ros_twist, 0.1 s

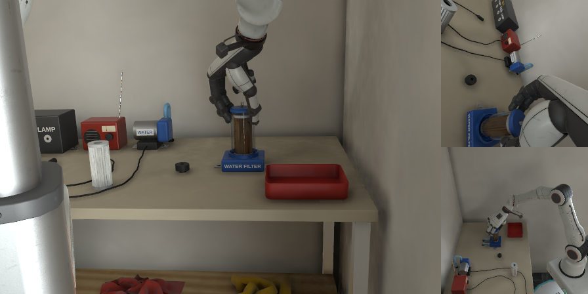R 399 -511 928, 13 -31 -94, 93 37 0, 56, tips 21 28 176, 34 104 178, 8 105 178, -14 57 94, -30 55 85. Camera -600 -132 1131, 92 -30 -25, -32 -95 -4

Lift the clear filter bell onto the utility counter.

twist: {linear: {x: 0.000, y: 0.000, z: 0.000}, angular: {x: 0.00, y: 0.00, z: 0.00}}
gripper: {position: 0.039}
thumb: {thumb_x: 0.007, thumb_y: 0.094, thumb_z: -0.019}
index: {index_x: -0.009, index_y: -0.039, index_z: -0.009}
middle: {middle_x: 0.000, middle_y: -0.044, middle_z: -0.018}
ring: {ring_x: 0.000, ring_y: 0.010, ring_z: -0.030}
little: {little_x: 0.010, little_y: 0.007, little_z: -0.027}
